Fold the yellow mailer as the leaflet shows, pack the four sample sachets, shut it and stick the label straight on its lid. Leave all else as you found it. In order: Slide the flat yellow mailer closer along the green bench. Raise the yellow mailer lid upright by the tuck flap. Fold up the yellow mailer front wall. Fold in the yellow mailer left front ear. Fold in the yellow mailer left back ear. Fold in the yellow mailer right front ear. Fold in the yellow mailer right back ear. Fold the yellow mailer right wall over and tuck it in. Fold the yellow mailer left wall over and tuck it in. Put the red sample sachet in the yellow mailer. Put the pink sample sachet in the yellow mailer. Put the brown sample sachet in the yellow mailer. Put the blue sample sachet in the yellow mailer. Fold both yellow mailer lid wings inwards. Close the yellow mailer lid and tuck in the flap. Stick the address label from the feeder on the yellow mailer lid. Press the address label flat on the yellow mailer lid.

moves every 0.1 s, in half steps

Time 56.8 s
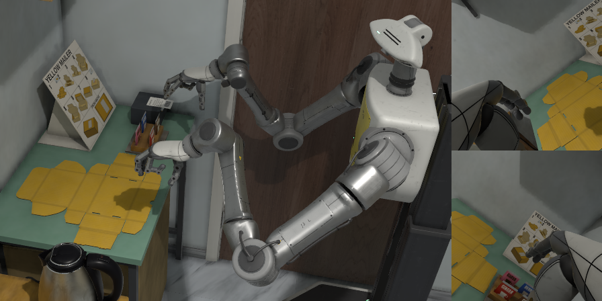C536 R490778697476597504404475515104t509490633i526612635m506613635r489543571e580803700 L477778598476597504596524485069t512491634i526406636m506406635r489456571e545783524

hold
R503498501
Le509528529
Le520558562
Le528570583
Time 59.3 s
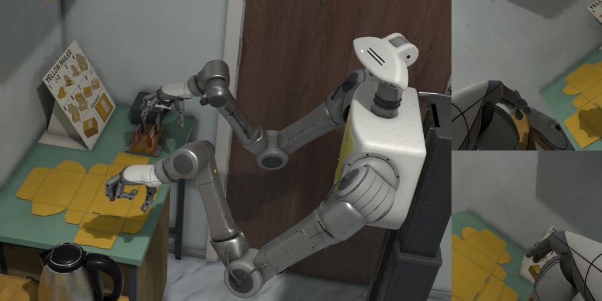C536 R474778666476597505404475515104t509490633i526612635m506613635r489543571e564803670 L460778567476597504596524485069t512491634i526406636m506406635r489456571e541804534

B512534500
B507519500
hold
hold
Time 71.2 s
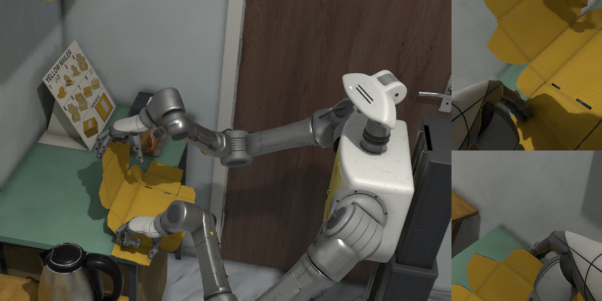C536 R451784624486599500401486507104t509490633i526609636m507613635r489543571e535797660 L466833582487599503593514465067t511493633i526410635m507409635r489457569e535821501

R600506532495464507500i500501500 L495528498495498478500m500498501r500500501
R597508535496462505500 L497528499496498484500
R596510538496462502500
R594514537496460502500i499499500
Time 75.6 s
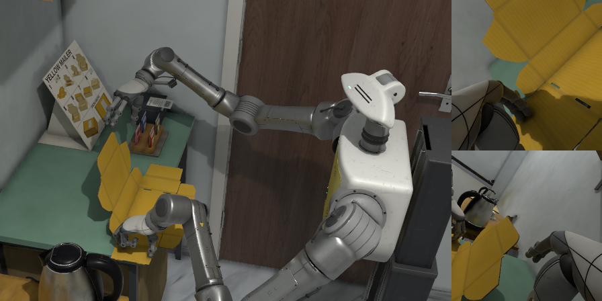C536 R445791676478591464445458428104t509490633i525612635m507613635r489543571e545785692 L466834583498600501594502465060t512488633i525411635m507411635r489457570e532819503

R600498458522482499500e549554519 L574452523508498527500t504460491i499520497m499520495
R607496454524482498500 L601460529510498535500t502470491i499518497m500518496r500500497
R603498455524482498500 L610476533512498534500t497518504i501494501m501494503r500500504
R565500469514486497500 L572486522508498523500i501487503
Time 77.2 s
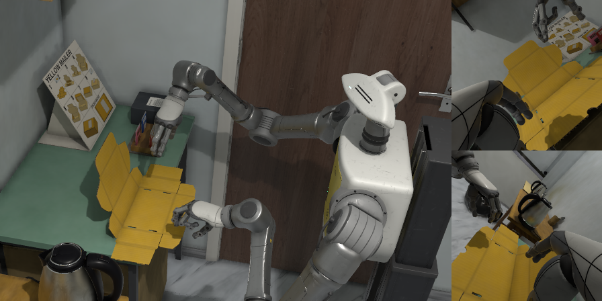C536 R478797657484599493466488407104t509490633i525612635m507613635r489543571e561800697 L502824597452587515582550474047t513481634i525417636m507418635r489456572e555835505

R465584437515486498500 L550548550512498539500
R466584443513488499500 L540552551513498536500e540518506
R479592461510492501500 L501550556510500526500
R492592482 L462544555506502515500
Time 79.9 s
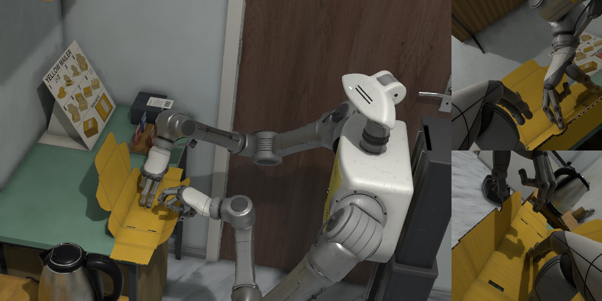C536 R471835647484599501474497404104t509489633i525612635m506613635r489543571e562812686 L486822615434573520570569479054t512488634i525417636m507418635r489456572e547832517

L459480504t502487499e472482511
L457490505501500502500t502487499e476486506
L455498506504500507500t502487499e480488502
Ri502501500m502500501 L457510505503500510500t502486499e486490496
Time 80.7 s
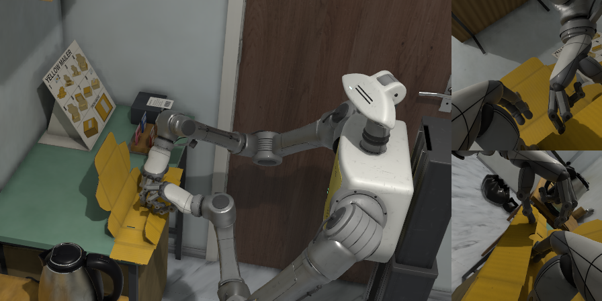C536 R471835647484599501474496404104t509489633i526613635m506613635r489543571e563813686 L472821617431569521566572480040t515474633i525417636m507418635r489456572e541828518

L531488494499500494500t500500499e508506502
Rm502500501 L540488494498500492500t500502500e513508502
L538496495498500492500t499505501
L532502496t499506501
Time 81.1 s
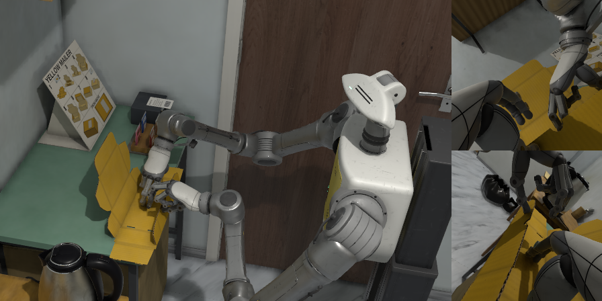C536 R471835647484599501474496404104t509489633i526613635m506613635r489543571e563812686 L478819616434572520569569479040t515474633i525417636m507418635r489456571e543829519

Rm503500501 L525506495t499506501
Rt500503501i500499500 L520508496t499505501
L519506497
Lt500502500
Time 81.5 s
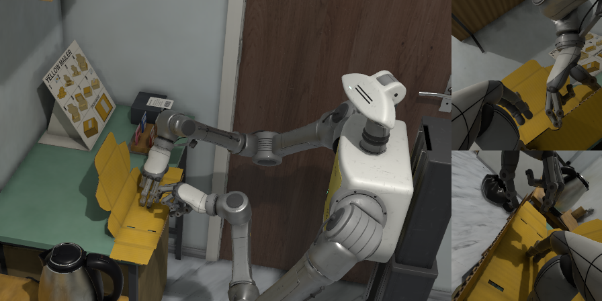C536 R471835647484599501473497404104t509489633i526613634m507613635r489543571e563813686 L484821615435573520570568479047t513481634i525417636m507418635r489456572e546831518

Rm503499501
Lt500499500
Lt500499500
hold
Rt500504501i499498500
Ri499497501 L499500498
Ri499495501
Ri499493502 Lt500499500
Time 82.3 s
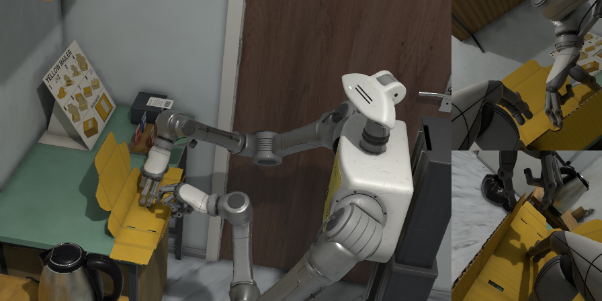C536 R471835647484599501473497404104t509489633i525611635m507613635r489543571e563813686 L484821615435573520570568479048t513482634i525417636m507418635r489456572e547831518

Rm503499502
Ri500491503
Ri500491503
Rt501505502 L507496484500500491500t500502500i500497500m500496500
Rm503500501 L518490458501498477500t499507500i500493500m500493500e505502481
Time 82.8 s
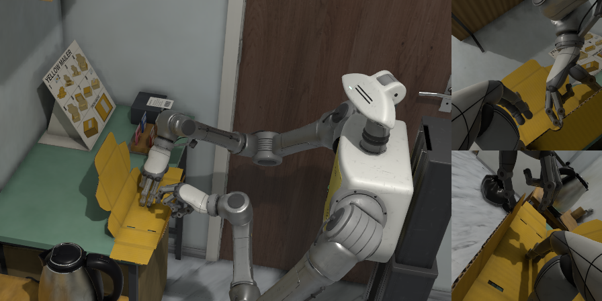C536 R471835647484599500473496404104t509489633i525608636m507613636r489543571e563813686 L484821615435574520570568479048t513481634i525417636m507418635r489456572e547831518

Ri500494501 L529484436502498467500t498510500i500490500m500490500e509504475
Ri500495501 L533480432502498462500t498511500i500489500m500490500e510506476
Ri500496500m503500500 L534482433501498461500t498511500i500490500m500489500e510506485
Ri500499500 L533486440501498461500t498510500i500490500m500489500
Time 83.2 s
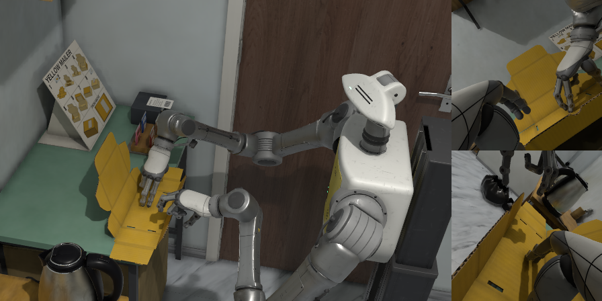C536 R471835646484599500473496404104t509489633i525606637m507612636r489543571e563813686 L492818601457588521586547481074t511494634i526403636m507404636r489456572e549833513

Rt501506502i501500500 L533490448499498462500t498510500i500490500m500489500
Ri501501500m503501500 L532494455499496462500t498510499m500489499
Ri501502499 L532498459501496461500t499509499i500494500m500491500
Ri501502499 L533502461501498461500i500495500
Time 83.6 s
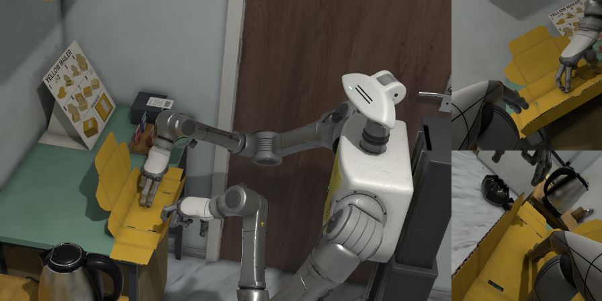C536 R471835647484599501473496404104t509490633i525608636m508613635r489543571e562812686 L499817592481596521596523483101t509508634i526392636m507390635r489456572e551834514

Ri501502499m502500500 L528518468500498468500i500495499
Ri501503499 L516544480499498478500e524512485
Ri502504499 L503566489499498487500
Ri502505498 L495576496
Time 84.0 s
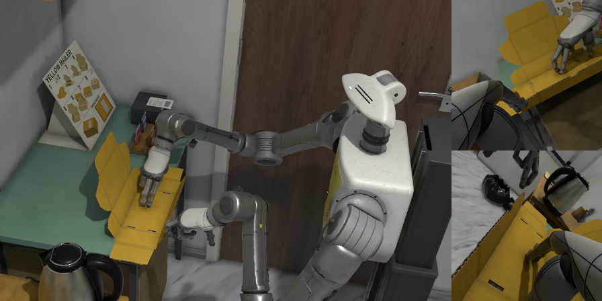C536 R471835647484599501474497404104t509490633i525608636m508614635r489543571e562812686 L504823587497598522598507484104t509510633i526388635m507388636r489456572e556836512

L496560500
Ri502505498m501498500 L497532499
Rm501498501
Ri502506498 L500500500
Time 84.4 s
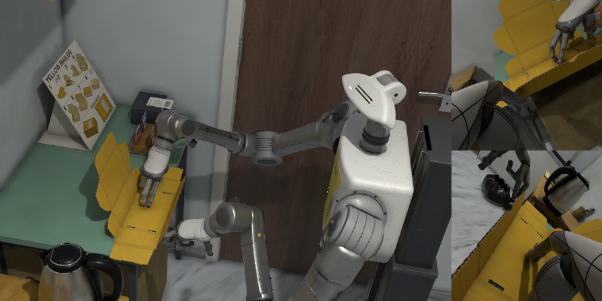C536 R471835647485599501474497404104t509490633i525609636m507614635r489543571e562812686 L503833587498598522599505484104t509510633i526388635m507388636r489456572e561838509

Ri502507498
Rm501497501
Ri502506498 L489496497
Rt501504501 L469488494
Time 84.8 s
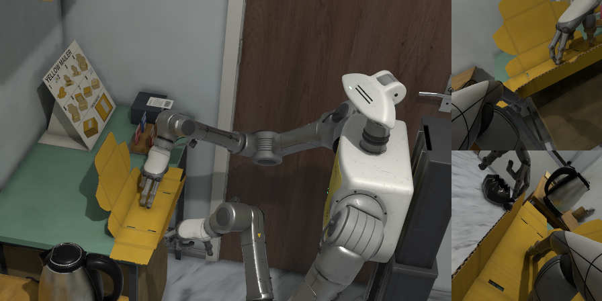C536 R471835647484599501474497404104t509490633i527616634m507614635r489543571e562812686 L502833587498598522599505484104t509510633i526388635m507388636r489456572e561838509

Ri501501500m501497502 L453482498
Ri500498501 L450482505
Ri499496501m501497502 L454482516
L457482526
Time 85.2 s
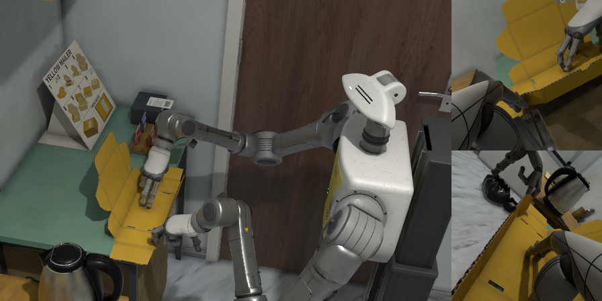C536 R471835647484599501474497404104t509489633i527615634m507613635r489543571e562812686 L493830588499598521599505484104t509510633i525390636m507388636r489456572e553835512

Ri499498501 L466482537e453476522
Ri499500500 L478486547498500501500i500497499e447470516
Rt501506502 L491490550495500503500i501496499e452472520
L502492554492500502500e459474529
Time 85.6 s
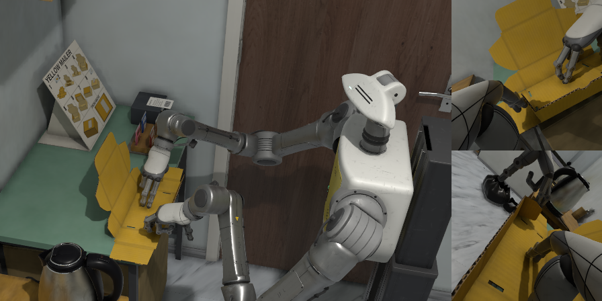C536 R471835646484599501474497403104t509489633i526612635m507613635r489543571e563812686 L488827596498598520599505484104t509510633i525389635m507388636r489456572e544829516

L516496553490500503500e459474529
Rt501506502m501497502 L524500548488500502500i501498499e459470525
L532508542488500502500i501499500e463472520
Rt501506502 L538512536489500501500e470474516
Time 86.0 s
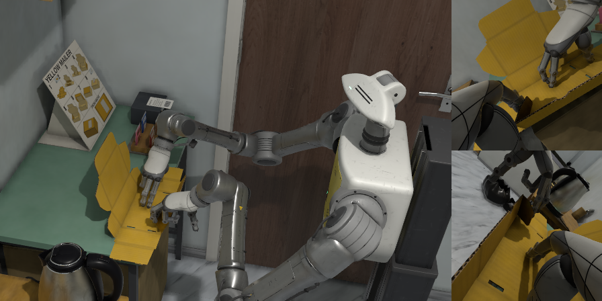C536 R471835647484599500474496403104t509490633i525612635m507613635r489543571e563812686 L492827606496599511599506484104t509510633i525385634m507388636r489456572e536824522

L533512523491500500500e480484509
L519506510i501502501e490492503
L495500496508502498500i501503501
L472492483525502495500
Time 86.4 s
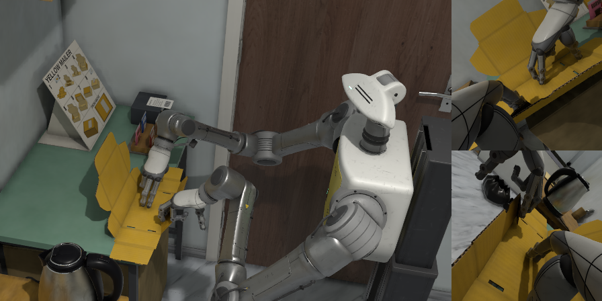C536 R471835647484599501474496403104t509490633i525612635m507613635r489543571e563812686 L497829609495600508599506484104t509510633i526385634m507388636r489456572e533822523

L459488463527502494500i501502501
L458488448
L460492435i500499500
L462500432i499499500e500492434
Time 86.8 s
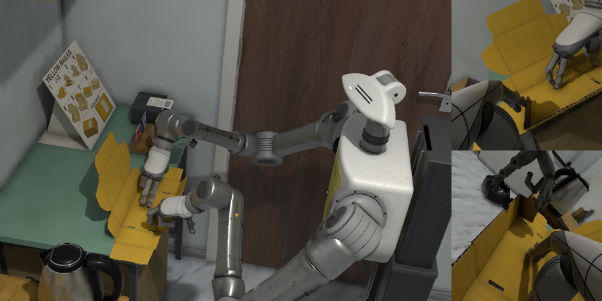C536 R471835647484599500474496403104t509490633i525612635m507613636r489543571e563812686 L489827602498598521599505484104t509510633i527388635m507388636r489456572e535822511

Rm501496501 L453506432
L436510437496500502500
L418512447
Ri501501499 L410512461
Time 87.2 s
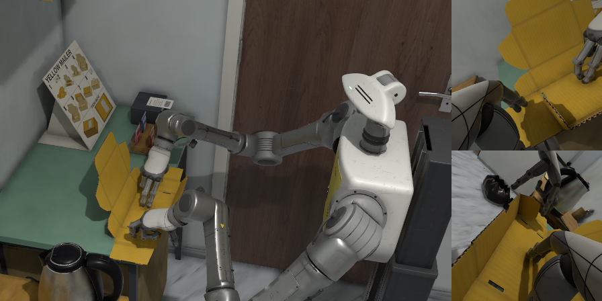C536 R471835646484599501474496403104t509490633i525612635m507613635r489543571e563812686 L476828588498598520598506483104t509510633i526388635m507388636r489456572e533819500

L426508474
L462502489
L489498497
Ri501503499 L500500500498498501500
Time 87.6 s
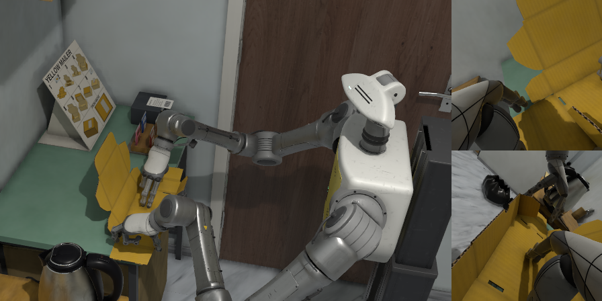C536 R471835646484599501474496403104t509489633i526611635m507613635r489543571e563812686 L466829584498598520598505483104t509510633i526387635m507388636r489456572e531817499

hold
Ri501503498
Ri501503498
hold
Ri501505498 L494500501
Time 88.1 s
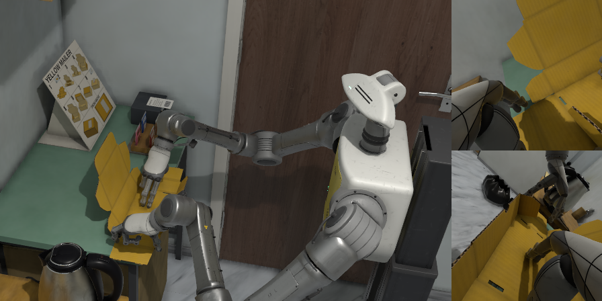C536 R471835646484599501474496403104t509490633i526611635m507613635r489543571e563812686 L466829584498598519599506484104t509510633i526387635m507388636r489456572e531817499

Rt501507502 L460502506502500499500
Ri501506498 L428506515504502500500e469476519
Ri501506497 L434518534504502500500e472482532
Rm502496502 L464526547504500500500
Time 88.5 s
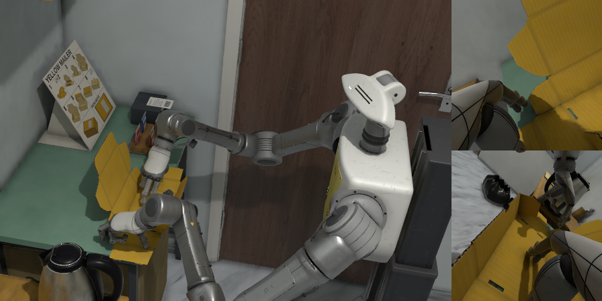C536 R471835647484599501474497403104t509490633i526614634m507613635r489543571e563812686 L457830586498598520598505483104t509510633i526387635m507388636r489456572e526813503

Ri500503498 L500520541
L526506527
Ri500504498 L543494513i503504502
Ri500502499 L553484505i505506503
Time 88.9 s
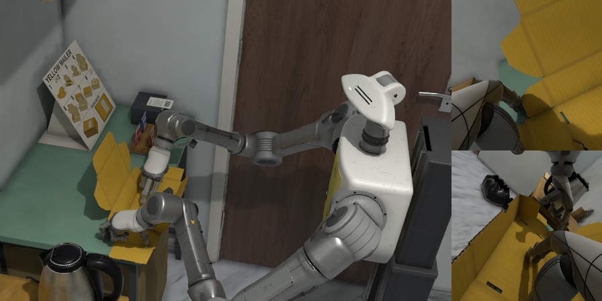C536 R471835646484599500474496404104t509490633i526614634m507610636r489543571e563813686 L458833591498598522599506486104t509510633i520383633m507387636r489456572e528816506

Ri500499500 L551480506498510501500i506507503
Rm501500501 L546480509497518499500i506506502
Ri500501500 L536484507498530496500i506505502
Rm501500501 L526488506498538496500i506503501
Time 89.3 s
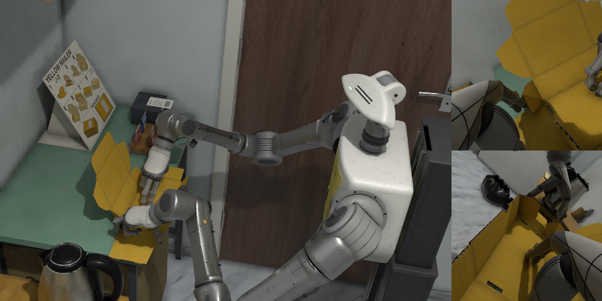C536 R471835647484599501474496404104t509491633i526611635m507611636r489543571e563813686 L467828593499598522597506476104t509510633i525390635m507388636r489456572e529816503

Rm501500501 L514488508496542500500
Rt501505501m501500501 L508490514493542504500e474466478
Rm501501501 L505492518491540505500i501500500
L503494521491540505500i500499500
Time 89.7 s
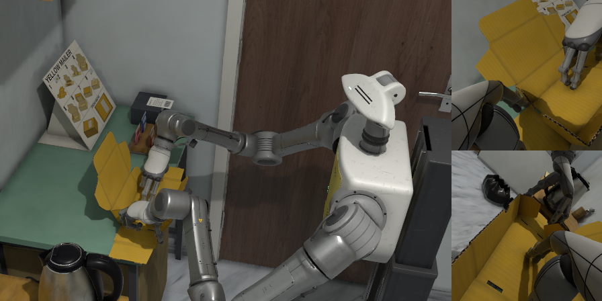C536 R471835647484599501474497404104t509491633i526612635m507611635r489543571e562813686 L469827595503599516586506449104t509510633i529391636m507388636r489456572e525810499

Ri500501500 L498496526493540504500i499498500
Rt501505502 L496500530494538506500i499498499
Rt501504502m501502501 L494502535492536507500i499497499
L489506538493534508500
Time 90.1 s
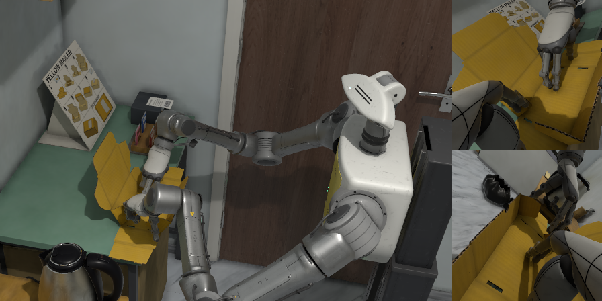C536 R471835647484599501474497404104t509491633i525613635m507612635r489543571e563813686 L468827601502600510569505428104t509510633i527389635m507388636r489456572e519804500

L480512538495532507500i499497499
L472516532497526504500
Rt500503501 L477512520499516503500i499499500
Rt500502501m501503501 L493504504501504502500i499501500
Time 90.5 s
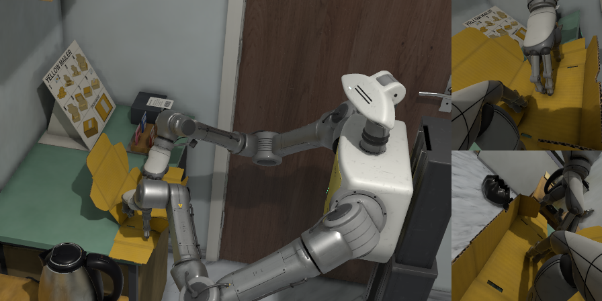C536 R471835647484599501474496404104t509492633i525613635m507612635r489543571e563813686 L464829607501600506554505416104t509510633i526386634m507389636r489456572e515799505

L516492484502488499500m499498499
L532482466503476496500
Rt500502500 L529482457506468494500
L517488452509464491500m500499500
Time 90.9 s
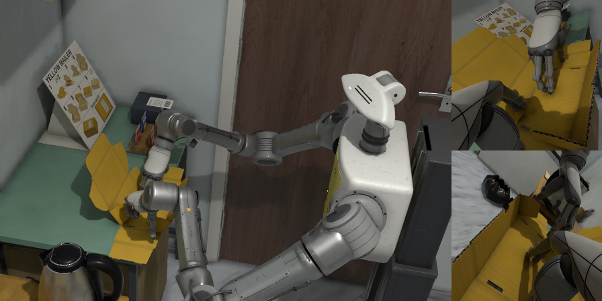C536 R471835647484599501474497404104t509491633i525613635m507612635r489543571e563813686 L468827603501600508563506422104t509510633i525388635m506387635r489456572e518803501

Rt500502500i500499500m502504500 L504496454509462491500
L499504457507462492500i497501501m500501501
Rt500502501i501499500 L503508455504460491500m500501500
L508510452506460490500i495503501
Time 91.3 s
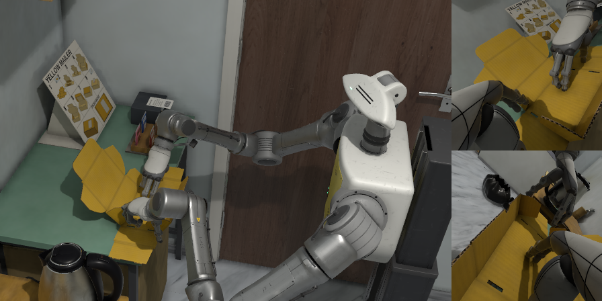C536 R471835647484599501474497403104t509490633i525613634m506612635r489543571e562812686 L470824595502599517580508440104t509510633i530385634m506387635r489456572e524809496

L512508455511464487500i494503501
L512500464517470486500i498501500
R504520498503498496500t500501500m502505500 L505496477525480484500i500499500
Ri500499500 L494498489530488484500i502499500
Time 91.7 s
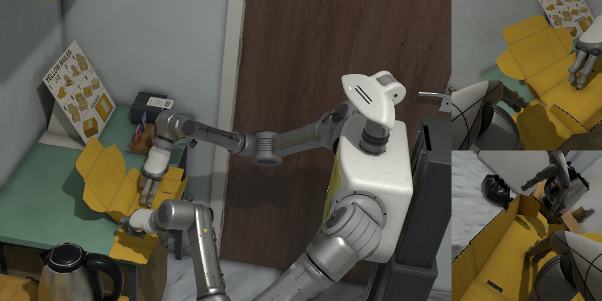C536 R471835647484599501474497404104t509490633i526612634m507612635r489543571e562813686 L472825587505596528592506461104t509510633i524389635m506387635r489456572e532815492

L486500499534494483500
Ri499497501m502506501 L483502502534494483500
Ri499494502 L482504505534496483500
Ri499493503 L481502506537496484500
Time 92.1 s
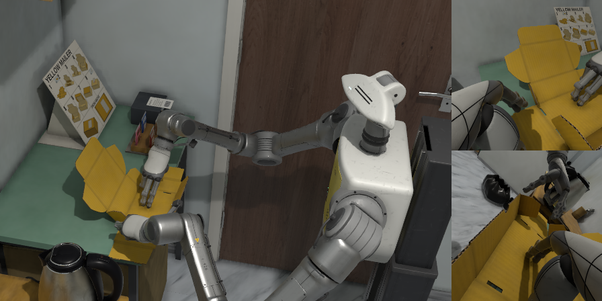C536 R471835647484599501474497404104t509490633i525611635m507611635r489543571e562813686 L469825588516584552594503467104t509510633i526388635m506387635r489456572e537819491

L481504506537496484500e521514500
Ri500494501m502507500 L481504506535496485500
Rt500502501 L481504506535496485500
Ri500495501m502508500 L481504506537494484500
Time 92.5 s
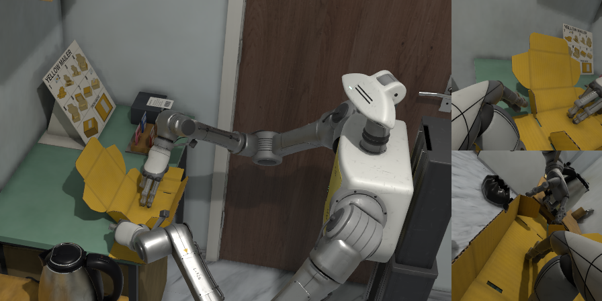C536 R471835646484599500474496404104t509489633i525609635m507614636r489543571e563812686 L465825591523566572595500469104t509510633i526388635m506387635r489456572e541822491

Ri500494502 L482504508537494484500
Ri500492502m499498500 L483506507533496486500
Ri501493502m498495500 L489502504520498491500
Rt500503501m498495500
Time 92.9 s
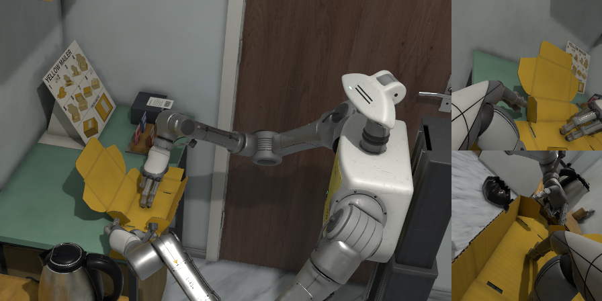C536 R471835646485599500475496403104t509489633i524608636m508616636r489543571e562812686 L462825592527546585596497471104t509510633i526388635m506387635r489456572e543825493

hold
Ri502494501
Rm500499500
Rt501504501
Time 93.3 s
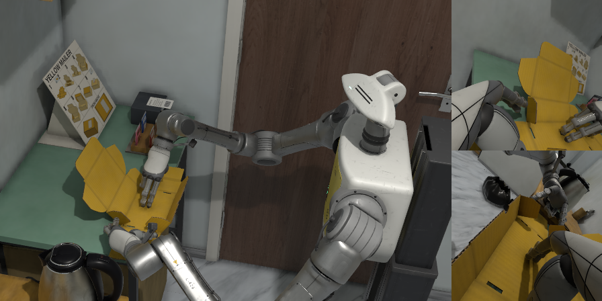C536 R471835646485599500475496403104t509489633i524609636m507613636r489543571e562812686 L462824592527546585596497472104t509510633i526388635m506387635r489456572e543825493

L501502502
Ri502493502
Ri503493502
Ri503492502
Rt501505501
hold
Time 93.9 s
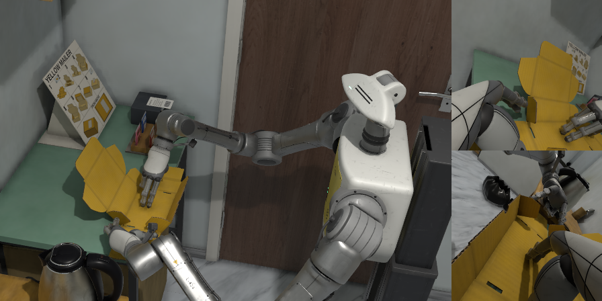C536 R471835646485599500474496403104t509489632i525608636m507613636r489543571e562812686 L462825593527546585596497472104t509510633i526388635m506387635r489456572e544825493

Rm500499499 Lt500501500i500498499
Rt501506501 Lt499508497i500489495m500494497r500500506
Lt498518492i500479488m500484491r499490528
Lt498523487i499473481m500476484r498452548
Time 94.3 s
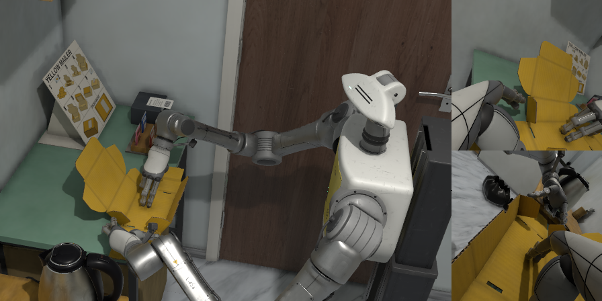C536 R471835647485599500474497403104t509489632i525609636m507612635r489543571e562812686 L462825593527546585596497472104t507523628i525374628m506376629r487453592e544825493

Rt501505501i503491502m500500501 Lt498521485i499481483m500478482r500411532
Lm500487488r501413505
Li500495494m500493493r500448487
hold
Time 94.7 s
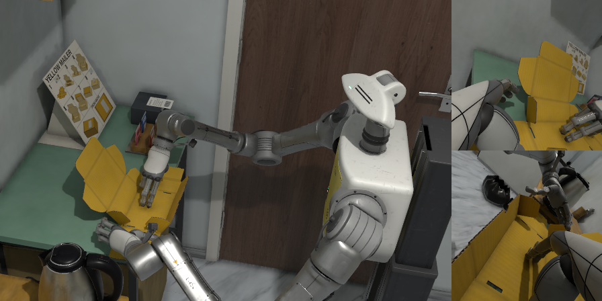C536 R471835647485599501474497404104t509489632i525609636m507612635r489543571e562812686 L462825593527546585596497472104t506539615i525360614m507359614r489361612e544825493

Ri502490502 Lr500496497
Li500499499
Rm500501500
Ri502489502
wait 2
Ri502488503
hold
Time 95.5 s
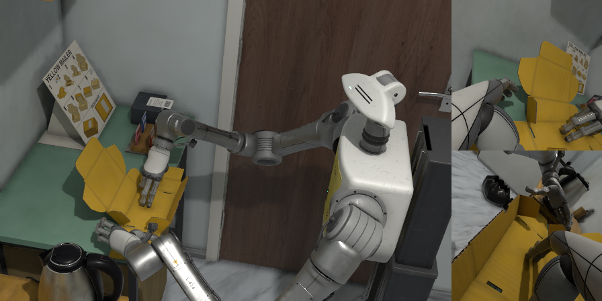C536 R471835647485599501474497404104t509489632i525609636m507613635r489543571e562812686 L462825593527546585596497472104t506539615i525358612m507357612r489357609e544825493

hold
hold
L488518525
L477534549502502499500
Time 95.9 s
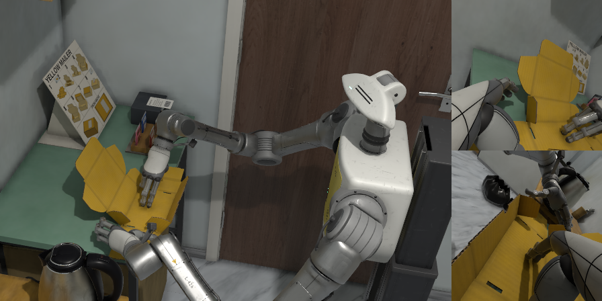C536 R471835646485599501474496404104t509490632i525609636m507613635r489543571e562812686 L461827596527546585596497471104t506539615i525358612m507357612r489357609e543825495

L468532566502508499500
Ri502490502 L468518566500512500500
L480504559499510503500
L498500551
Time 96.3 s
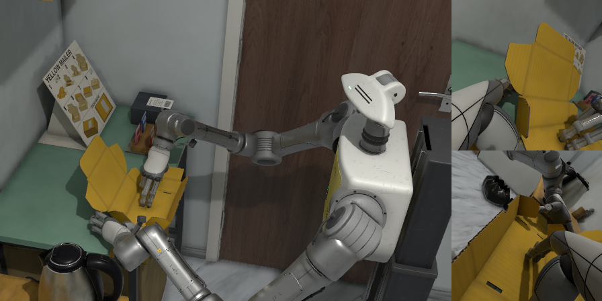C536 R471835646485599500474497404104t509490632i525609636m507613635r489543571e562812686 L456830607533545583594497465104t506539615i524358612m507357612r489357609e535821505

L518498533
L529494516
L535494501
Ri503489502 L537494496500498500500
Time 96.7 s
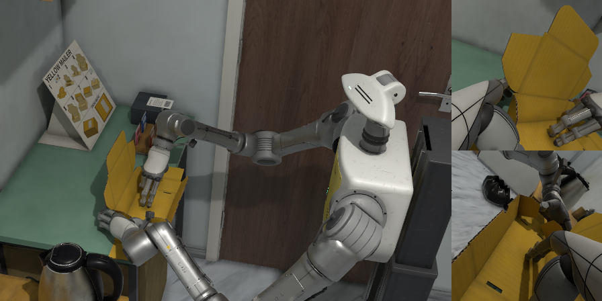C536 R471835646485599500474496404104t509490632i525609636m507613635r489543571e562812686 L462829611532545583594498465104t506539615i524357612m507357612r489357609e538824507

L537494493500494500500i501501500
L538494490500490500500
L536492494500484500500
L530492500500480500500
